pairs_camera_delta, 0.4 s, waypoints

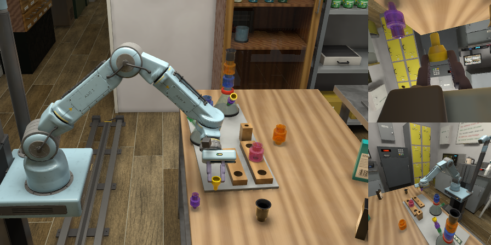R 85 172 1228, 1 92 -39, 100 0 2, 28. Base. Camera 869, 2 -87 -50

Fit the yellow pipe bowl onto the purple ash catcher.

position x=-60 y=+5 z=-9 rotation rx=+0.0 ry=+7.9 rz=+4.8 grip=-28 | base forward=+0 left=+0 turn_left=+0.0
